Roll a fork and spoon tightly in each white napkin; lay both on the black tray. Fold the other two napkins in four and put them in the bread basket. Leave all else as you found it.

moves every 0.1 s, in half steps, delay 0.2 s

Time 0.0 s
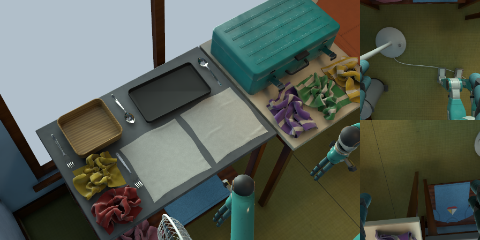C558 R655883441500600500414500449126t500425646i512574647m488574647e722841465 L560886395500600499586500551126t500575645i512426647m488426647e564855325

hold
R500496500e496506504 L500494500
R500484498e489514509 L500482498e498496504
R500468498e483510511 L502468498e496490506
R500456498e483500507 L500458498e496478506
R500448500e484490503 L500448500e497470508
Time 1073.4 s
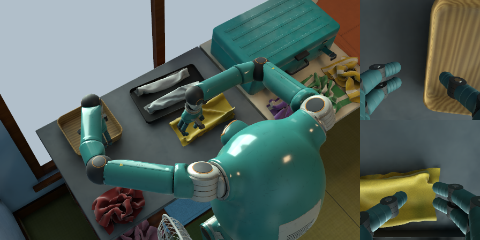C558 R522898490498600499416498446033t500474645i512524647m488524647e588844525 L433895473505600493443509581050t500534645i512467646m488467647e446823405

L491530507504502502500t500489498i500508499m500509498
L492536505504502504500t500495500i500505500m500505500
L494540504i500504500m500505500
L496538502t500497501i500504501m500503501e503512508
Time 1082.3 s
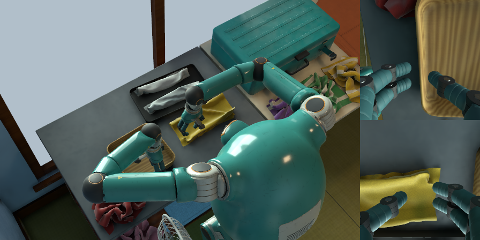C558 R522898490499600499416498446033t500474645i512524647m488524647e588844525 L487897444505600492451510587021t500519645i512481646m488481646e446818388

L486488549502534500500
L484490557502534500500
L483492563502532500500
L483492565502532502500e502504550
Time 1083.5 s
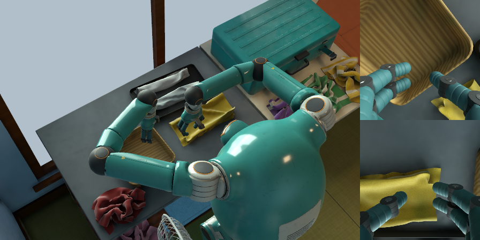C558 R522898490499600499416499446033t500474645i512524647m488524647e588844525 L480891477500600494520506598024t500521645i512480646m488480646e448822414

L516502549502532500500
R498502498 L522504548502532500500
R498504498 L527506546502532500500
R496504498 L531506543502532500500
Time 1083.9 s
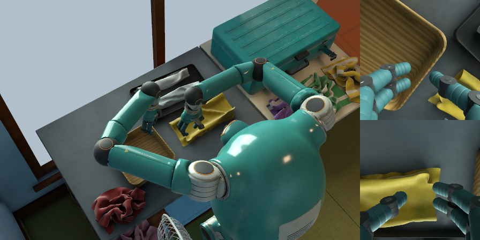C558 R522899490499600499416499446033t500474645i512524647m488524647e587844525 L482891487499600496542505590024t500521645i512480646m488480646e451824423

R496504498 L535508539502534500500
R496504498 L541510535502532500500
R496508500 L546516534500530500500
R494516500 L554528534500530500500
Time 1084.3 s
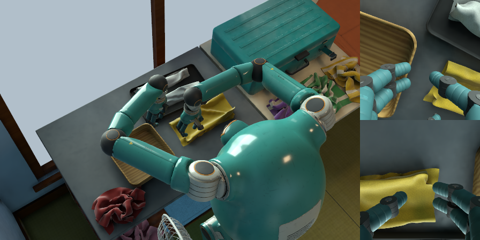C558 R521899490499600499416499446033t500474645i512524647m488524647e587844524 L488892495498600497561504579024t500521645i512480646m488480646e455826432

R494522502 L559540535500530500500
R494520502 L552538528502524500500
R494516500 L539530519502516500500
L519516510502510500500
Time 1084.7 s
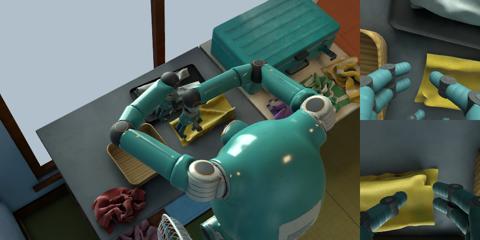C558 R520902489499600499416499445033t500474645i512524647m488524647e586845523 L500898504497600497579504561024t500521645i512480646m488480646e462830443

L506506502
R500500500
hold
hold
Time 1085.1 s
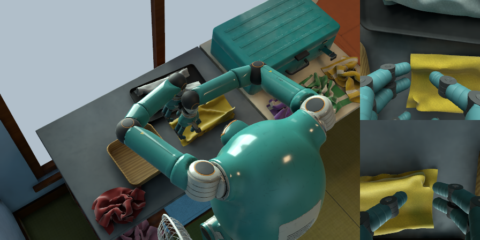C558 R519904489499600499416499445033t500474645i512524647m488524647e586846523 L505902507497600499584503554024t500521645i512480646m488480646e465833446

R500504500500502500500 L502508500
R502510500500504500500 L504516500498502498500
R502516500500508500500 L504522500498506498500
R500520500500510500500 L502526500500506500500
R500522500500510500500 L504528500500506500500
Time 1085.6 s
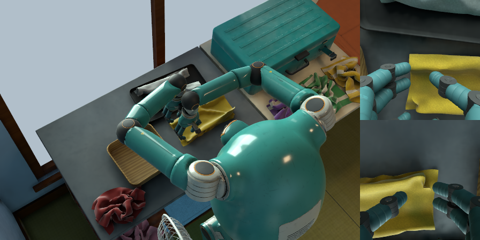C558 R519906489499600499415499447033t500474645i512524647m488524647e586847523 L506905506498600498585503553024t500521645i512480646m488480646e466834446

R500524500500510500500 L504528500500506500500
R500526500 L502528500
R500526500 L498528500
R500522500 L498524500
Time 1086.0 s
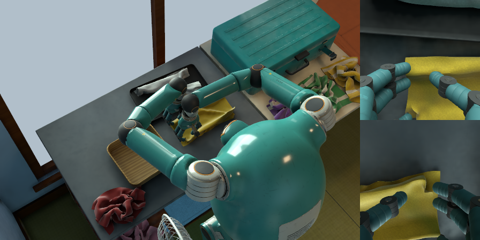C558 R520911489499600499411499454033t500474645i512524647m488524647e587850522 L507911507498600498587503549024t500521645i512480646m488480646e467837447

R500516500 L500518500
R500508500 Lt500497499i500502499m500503499
Lt500494498i500505499m500505499
Lt500493498m500506499
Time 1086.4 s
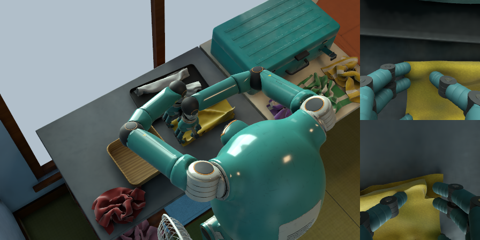C558 R520915489499600499411499454033t500474645i512524647m488524647e587852521 L506915506498600498587503549024t500521645i512480646m488480646e468839447

Li500504499
Lt500498500i500502500
R500502500 Lt500501501m500500501
R500504500 L500502500i500499501m500499501
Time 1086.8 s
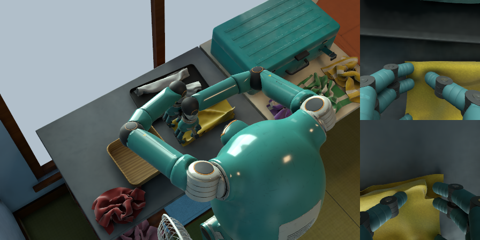C558 R520915489499600499411499454033t500474645i512524647m488524647e587852521 L506915507498600498587503549012t500515643i512484645m488486645e468839447

R500506500 L500504500
R500506500 L500506500t500502501
R500506500 L500506500
R500506500 L500506500m500499500
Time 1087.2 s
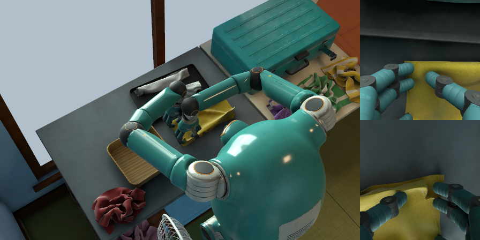C558 R520916489499600499411499454033t500474645i512524647m488524647e587853521 L506916507498600498587503550014t500516644i512484646m488485646e468840447

R500508500 L500506500
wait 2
R500506500t500504500i500495500m500495500 Lt500496499i500504499m500504499
Lt500488495i500510496m500510496
Lt500479490i500517493m500517493
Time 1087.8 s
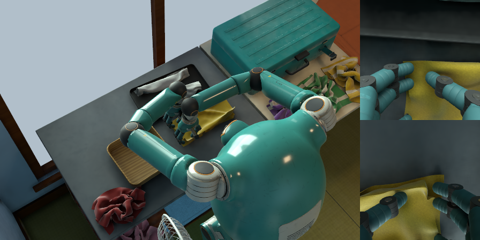C558 R520916489499600500411499454033t500474645i512524647m488524647e587853520 L507916507498600498587503549014t500516644i512484646m488485646e468840447

R500504500t500504500i500495500m500495500 Lt500480490i500517493m500517493
Ri500495500m500495500
Rt500503501i500495500 Lt500490496i500510497m500510497
R500500500t500503501i500495500m500495500 L500500500t500510507i500493505m500494505
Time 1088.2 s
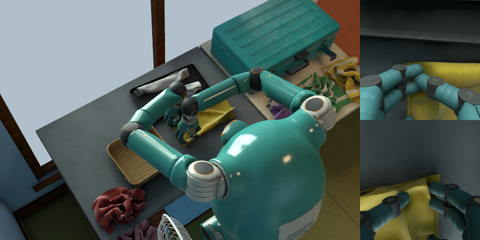C558 R519916489499600499411499454023t500478645i512519646m488519646e587853520 L506917506498600498587503550000t500501638i512496641m488496642e468841447

Rt500504500i500495500m500495500 Lt500508507i500496505m500496505
Rt500505500i500495500m500495500 Lt500506505i500498503m500498503
Rt500505500i500495500m500495500 Lt500501503i500501502m500500502
Rt500505500i500495500m500495500 Lt500499502i500503501m500502501
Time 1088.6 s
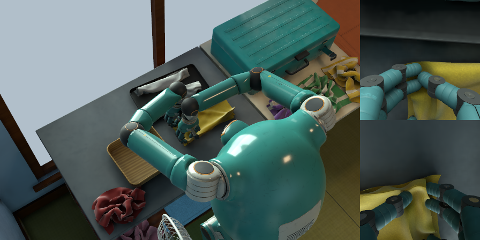C558 R519916489499600499411499454015t500482645i512513647m488514647e587853520 L507917507498600498587503549000t500506643i512494645m488495645e468840447

Rt500505500i500495500m500495500 Lt500498502i500503501m500502501
Rt500505500i500495500m500495500 Lt500497501i500504500m500503501
Rt500505500i500495500m500495500 Lt500496500i500505500m500504500
Rt500505500i500495500m500495500 Lt500490495i500509496m500508496
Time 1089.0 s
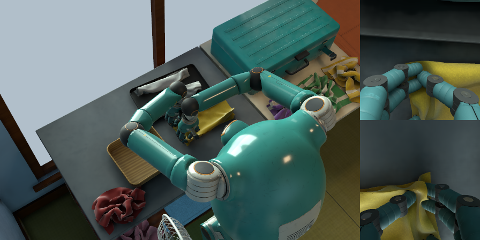C558 R519916489499600499411499454004t500487646i512508647m488508647e587853520 L507916507498600499587503549000t500505645i512495647m488496646e468840447

Rt500504500i500494500m500494500 Lt500481489i500516492m500516492
Rt500502499i500496499m500496499 Lt500475483i500521487m500520488
Rt500512495i500490496m500491496 Li500520489
Rt500523489i500483491m500484492 Lt500478486m500518490
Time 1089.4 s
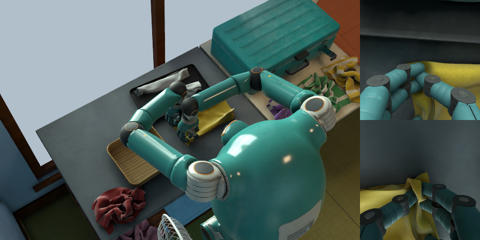C558 R519916489499600499411499454001t500488647i512506648m488505648e587853520 L507916506498600498587503550000t500501644i512498646m488500646e468840447

R500500502t500530483i500477487m500478488 L500500500
R500490502 L498490500
R500478500 L498478502
R500468500 L500466502500502500500
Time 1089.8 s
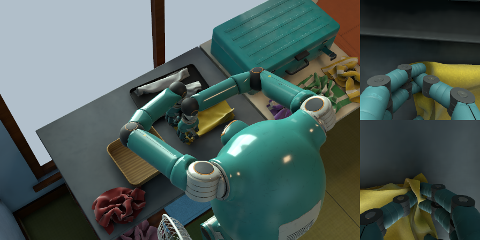C558 R519916489499600499411499454000t500490646i512505648m488504647e587853520 L507916506498600498587503549000t500500643i512499646m488501645e468840447

R504466500500502500500 L504464500
R506464502 L506462502
R508462505 L508462505t500505502i500497501m500495502
R510462507 L512462507
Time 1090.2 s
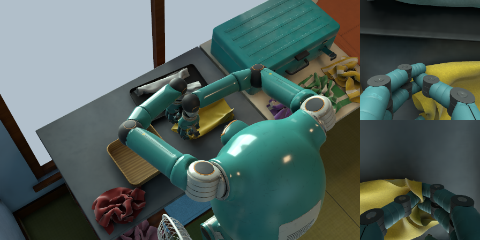C558 R520909489499600500411499454000t500491646i512503647m488504647e587850522 L507909507498600498587503549000t500500644i512499646m488501645e467837447

R510468507 L513468507m500496501
R510474505 L512476507i500499500
R508484505 L508484505t500501500i500500499m500499500
R502492502 L504492502
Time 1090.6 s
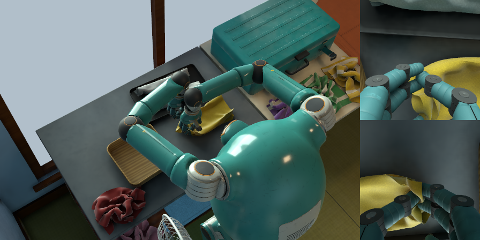C558 R522901491499600500411499454000t500491646i512503647m488504647e588846524 L509902508498600498587503549000t500503645i512497647m488498646e467833448

Lt500502500m500498500
hold
Lm500499500
Lt500501500i500501500
hold
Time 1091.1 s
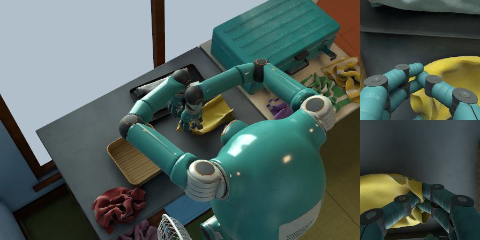C558 R522900491499600500411499454000t500491646i512503647m488504647e589845525 L510900509498600498587503549000t500503644i512497646m488498645e468832449

hold
Lt500501500
Lm500498501
R500506498 Lt500506500i500495500m500493501
R498514498 L498502500t500517502i500485501m500483502
R494520496 L496504498t500524502i500479501m500477502
R494524496 L496506498t500520501i500480501m500480501
R494526496 L496506498
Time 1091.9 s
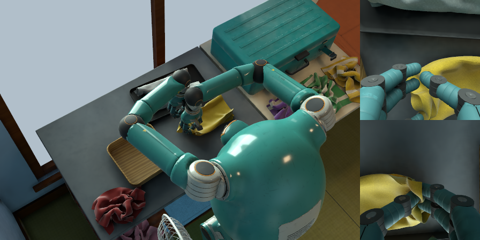C558 R522902491499600499411499454000t500491646i512503647m488504647e588846525 L509900508498600498587503549006t500512645i512490646m488489647e468832449

R494528496498500502500 L496508498t500504500i500494500m500495500
R492528495 L496508496
R494528496 L496508496502500500500
R494526496 L494510498t500499500m500500499
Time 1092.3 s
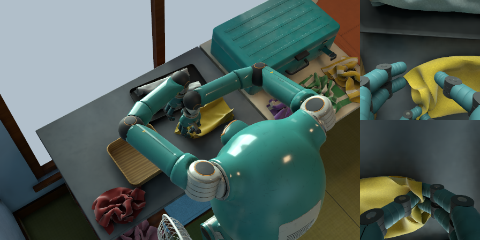C558 R521907490498600499411498454000t500491646i512503647m488504647e588849523 L509902508498600498587503549037t500528645i512474647m488474647e467832449

R494526498 L494512498
R494522498 L496510498i500501500m500501500
R496516498 L496508498t500499500m500501500
R496508498
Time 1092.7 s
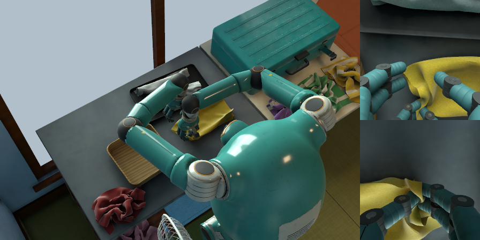C558 R519913489498600499411498454000t500491646i512503647m488504647e587852521 L508904507498600499587503549036t500527645i512474647m488474647e467833447

L500502500
hold
hold
hold
R502500500508500505500 L502500498500492500500
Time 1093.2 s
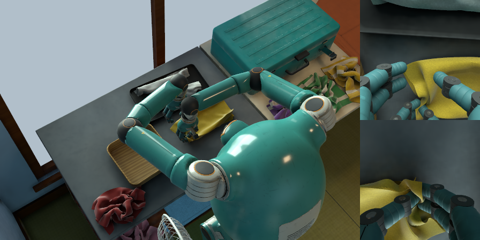C558 R519914489498600498411498454000t500491646i512503647m488504647e587853520 L507905507498600499587503549034t500526645i512475647m488475647e466834447

R502498498515498507500 L502502494500484502500
R502498498521496512500 L505506492498478502500
R502498496525496512500 L505510490498474500500
R502500498525498512500 L505512488500472500500
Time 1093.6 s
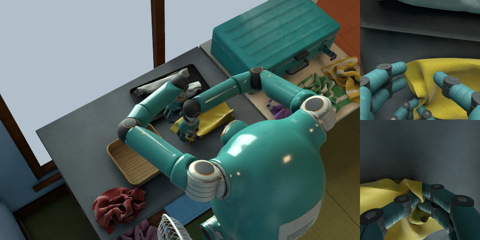C558 R519914489494600506412498453000t500491646i512503647m488504647e587852521 L508905506497600499583503555034t500526645i512475647m488475647e466834447

R500500498519498510500 L505516488500472500500
R500500498512500507500 L505522488500476500500
R500500500504500502500 L505526490500480500500
R500500500 L502526494500488500500
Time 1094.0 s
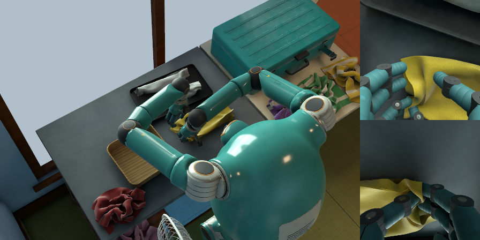C558 R519914489486597521413498451000t500491646i512503647m488504647e586852520 L509908504498600497570504571034t500526645i512475647m488475647e466836446

L500526498
L500522500
L500516500
L500510500
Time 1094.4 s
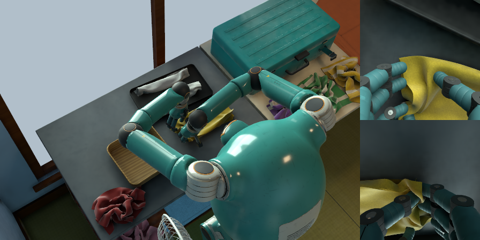C558 R519914489486596522413498451000t500491646i512503647m488504647e586852520 L509914503498600497565504576034t500526645i512475647m488475647e467840446

hold
hold
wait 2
L500504500
L500506500
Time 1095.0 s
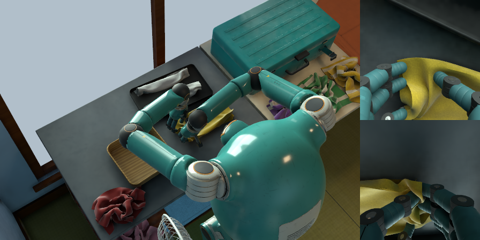C558 R519914489486596522413498451000t500491646i512503647m488504647e586852520 L509915503498600497565504576034t500526645i512475647m488475647e467841446

L500506500
L500506500
hold
hold
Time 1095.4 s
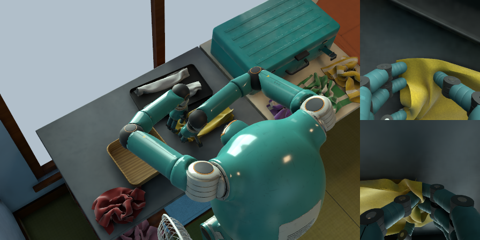C558 R519914489486596522413498451000t500491646i512503647m488504647e586852520 L509916503498600497565504576034t500526645i512475647m488475647e467841446

hold
Lt500496501i500506500m500505500
L498506498
Li500506500m500505500
Lt500495500i500506500m500505500
L498504498t500495500i500506500m500505500
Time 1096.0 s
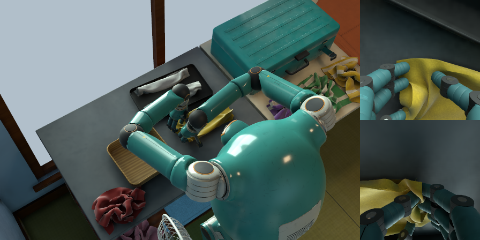C558 R519914488486596522413498451000t500491646i512503647m488504647e586852520 L510916503498600498565503576027t500523646i512479647m488478647e467841446

Lt500495500i500506500m500505500
L498506498t500495500i500506500m500506500
Lt500495500i500506500m500506500
L498504498t500495500i500506500m500506500
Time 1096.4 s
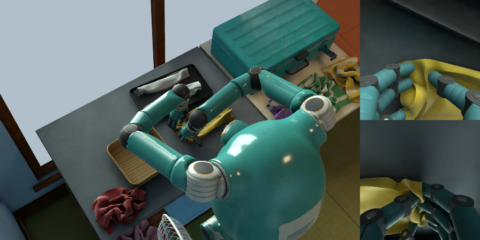C558 R519914488486596522413498451000t500491646i512503647m488504647e586852520 L510916503498600498565503576017t500519646i512486647m488483647e467842446

Lt500495500i500506500m500506500
Lt500495500i500506500m500506500
L498506498t500495500i500507499m500507499
Lt500494500i500507499m500507499
